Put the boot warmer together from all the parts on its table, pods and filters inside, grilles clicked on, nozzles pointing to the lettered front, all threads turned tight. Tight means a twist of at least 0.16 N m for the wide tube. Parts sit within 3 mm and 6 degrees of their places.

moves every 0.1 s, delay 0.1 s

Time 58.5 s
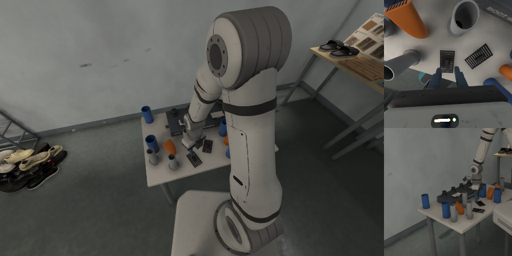C552 R508669343501600499578500563032e523527308

R500507499
R500500500
hold
R500502500
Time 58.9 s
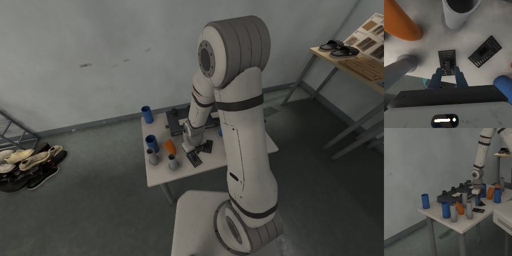C552 R508675342500600499584500555032e520530313

R501515499
R501527499
R501528500
R500520500
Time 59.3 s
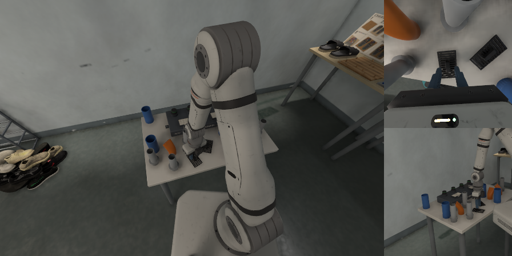C552 R508681342500600499583500555032e518534318

R500510499
hold
R500500500
R500500500500500500468
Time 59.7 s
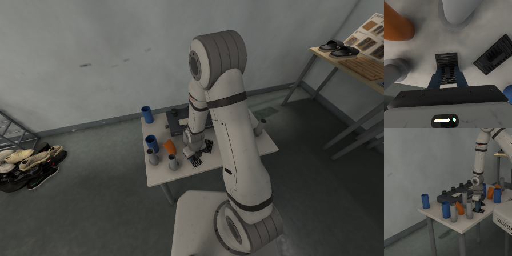C552 R508687342500600499583500555032e516538322

hold
hold
hold
hold
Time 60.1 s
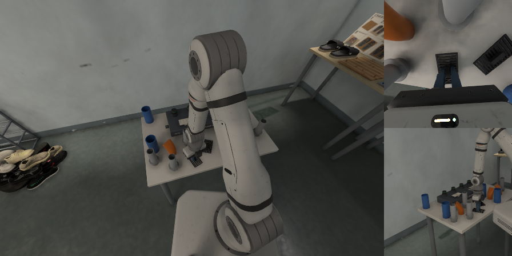C552 R508687342501600499583500555012e516538322

hold
R500499500
R500494500
R500486500
R500479500
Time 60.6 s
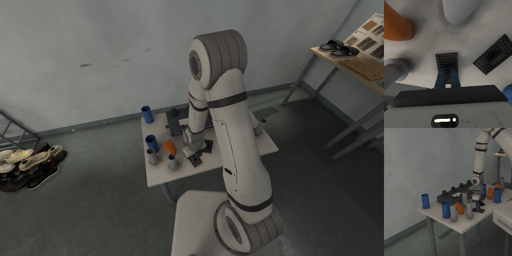C552 R508686341500600499583500555011e517537321

R500474500
R500475500
R500479500
R500488500
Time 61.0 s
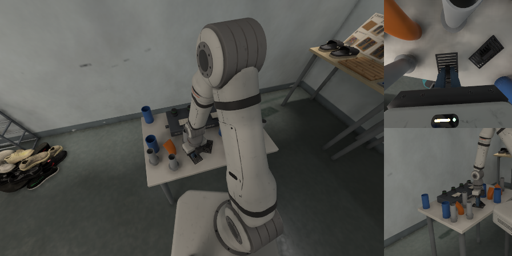C552 R508676342500600499583500555011e520530313

hold
hold
R500500500
R500496500500499500500
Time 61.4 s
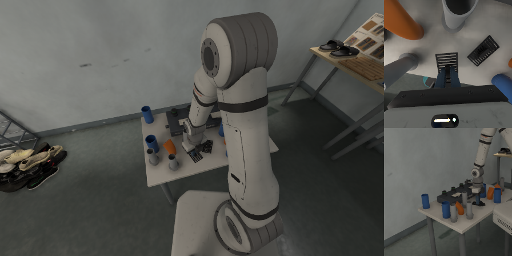C552 R508673342501600499583500555011e522528310

R499481501500492500500
R499464504500485500500
R497450512500479500500
R495446521500475500500
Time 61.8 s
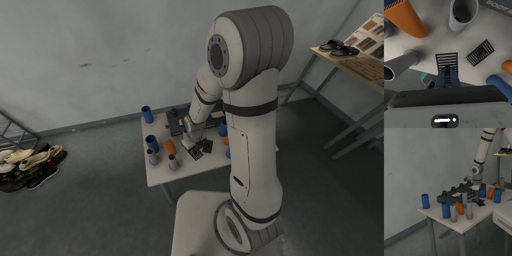C552 R508665342501600499577500564011e525524304

R491453536500473500500
R489466548500473500500
R487484557499473500500
R486499561500473500500
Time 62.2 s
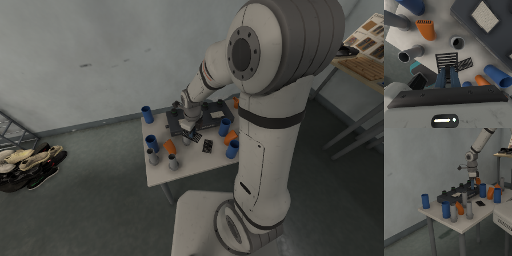C552 R505645356501600499547500588011e529521297

R486511562501473500500
R486518560501473500500
R487528555501474500500
R489536548501475501500
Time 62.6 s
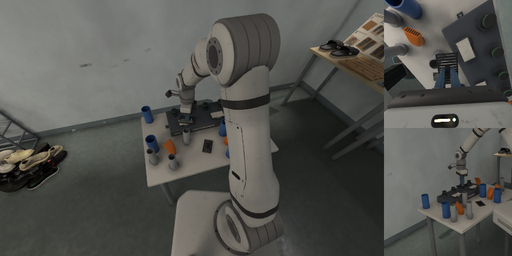C552 R499648382501600499509501600011e523531315

R493540532501478501500
R496537517501482500500
R498523506501490500500
hold
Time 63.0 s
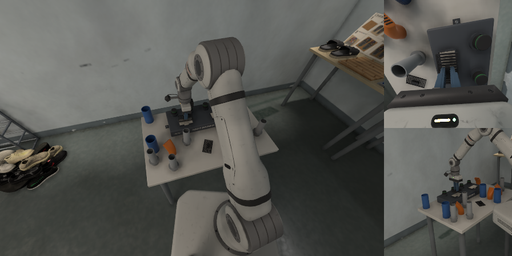C552 R496663396501600499476501597011e519545331

hold
R500500500500500500500
R500500500
hold
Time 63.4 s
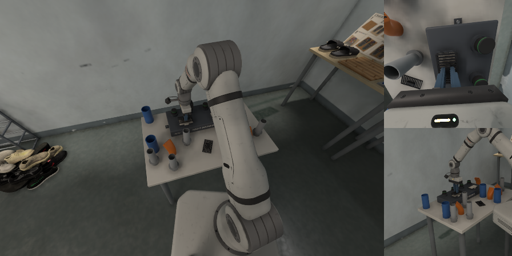C552 R496665397501600499473501596011e518546332

R500502499
R500504500500500499500
R500505500
R500505500500499499500
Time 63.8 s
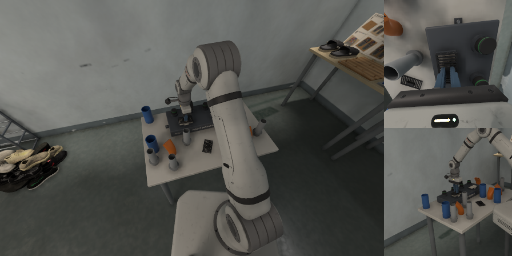C552 R496666397501600499473501596011e518547332

R501505500
R500505500
R500505500
R500506501
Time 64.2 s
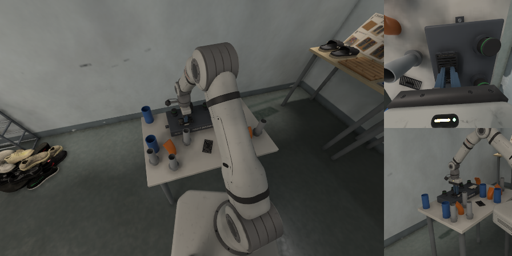C552 R496669397502600499473502596011e517548333

R501508501
R501510501
R501513501
R501515501
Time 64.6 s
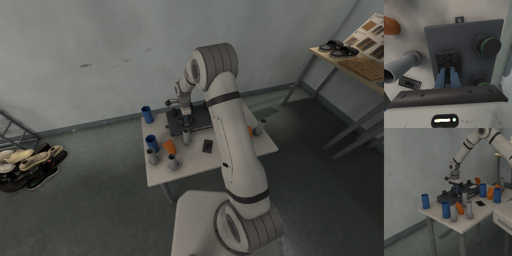C552 R496669397502600499473501596011e517548334

R501517501
R500502502500500500500
hold
hold
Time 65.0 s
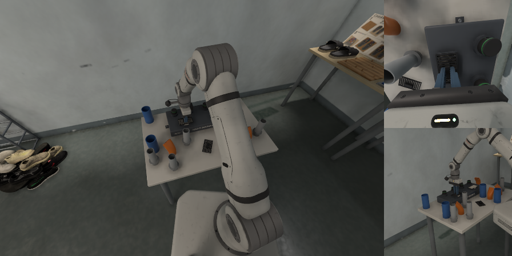C552 R496669397501600499473501596011e517548334

hold
hold
hold
R500500501500500499500
R500498501
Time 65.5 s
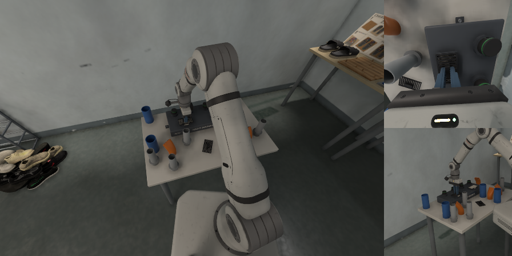C552 R496669397501600499473501596011e517548333

hold
hold
R500500500500500500500
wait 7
R500500500500500500513
hold
hold
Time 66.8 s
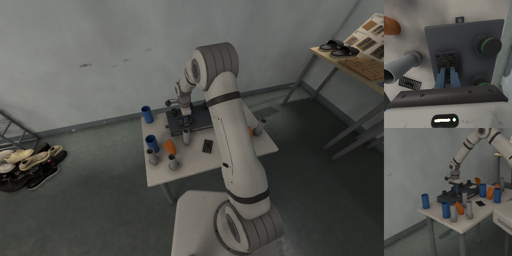C552 R496669397501600499473501596011e517548333

hold
hold
hold
R501496499500499500500
R503481498500494499500
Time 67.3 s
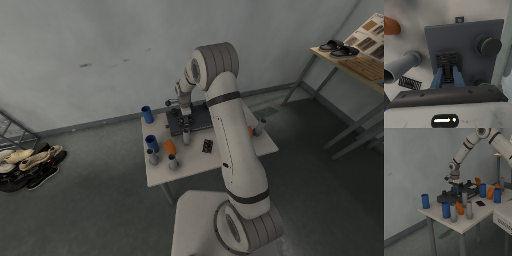C552 R496669397501600499472501596024e517548333

R508469493500487499508
R520475479500479500500
R533491467500472501500
R541507458499467501500
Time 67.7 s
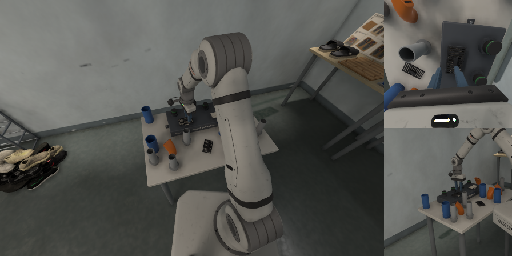C552 R502660391502600500451501587032e521540327

R543517454499464500500
R543524454500463500500
R542526456500464500500
R535527463499468500500
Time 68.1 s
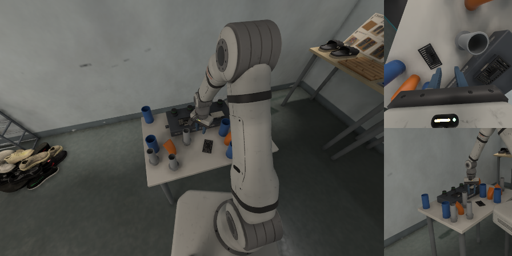C552 R520668371501600500414501550032e529533320

R526524473499475500500
R513515486500486500500
R504505495
R500500499500499499500
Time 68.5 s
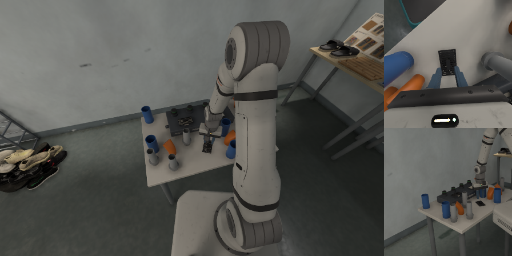C552 R528676362500600500403500522032e534534322

hold
hold
R500513501
R499526501
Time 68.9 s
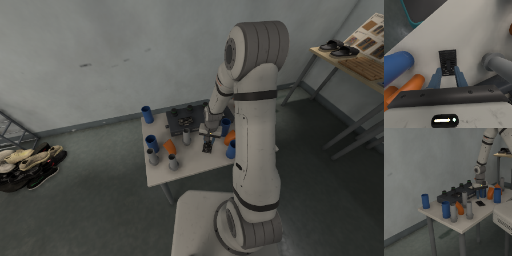C552 R529676362501600500402501522032e534534322

R499527501
R500519500
R500509499
R500503500
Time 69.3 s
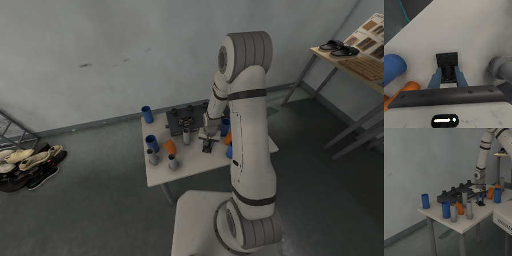C552 R528686362501600499402501522032e532541330

hold
R500499500500500500468
hold
hold
hold
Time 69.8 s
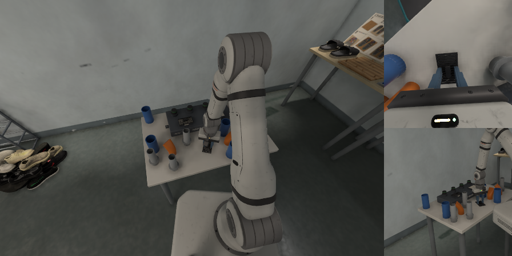C552 R528686362501600499402501522026e532541330

hold
hold
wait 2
R500499500
R500493500
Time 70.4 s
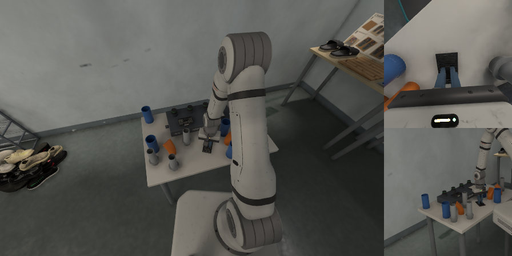C552 R528686362501600499402501522011e532541330

R500486500
R500479500
R500475499
R500475500
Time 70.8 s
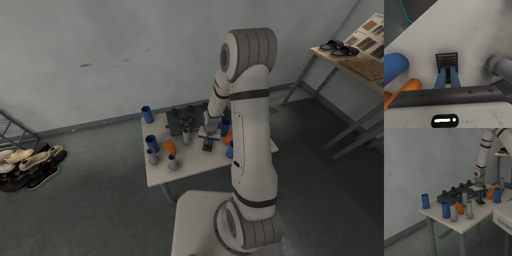C552 R528681362501600499402501522011e533537326

R500479500
R500488500
R500495500
hold
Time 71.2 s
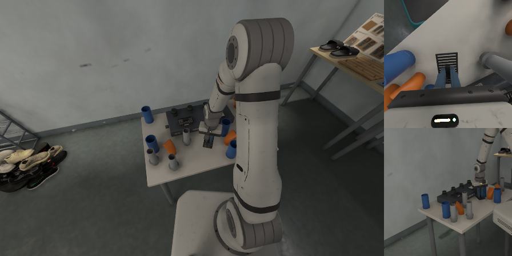C552 R528672362501600499402501522011e534532320

R500500500
R501497500500501500500
R501482504500508500500
R503465509500516500500
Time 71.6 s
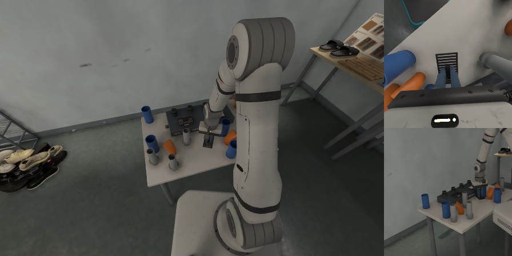C552 R528672362501600499403501523011e534532319

R508456522500522500500
R513458537500526500500
R517469550500527500500
R520481556500527500500
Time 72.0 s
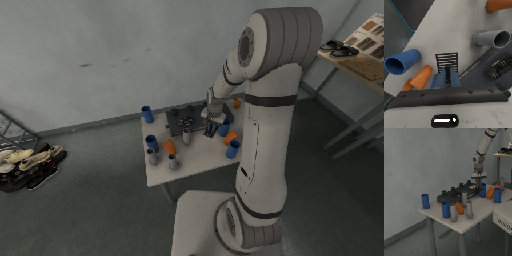C552 R532655371501600499414501551011e538527312

R521493559500527500500
R521502559500527500500
R520514556501527500500
R518524550501526499500
